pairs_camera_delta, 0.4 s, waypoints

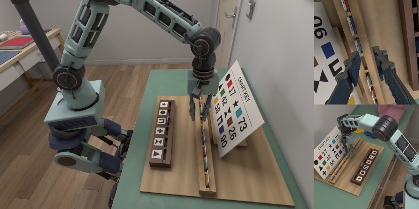R 158 41 660, 9 75 66, -99 -1 15, 28. Camera 592, -9 -75 -66

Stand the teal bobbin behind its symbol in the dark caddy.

position x=+20 y=+16 z=+4 rotation rx=-0.1 ry=+0.5 rz=-0.4
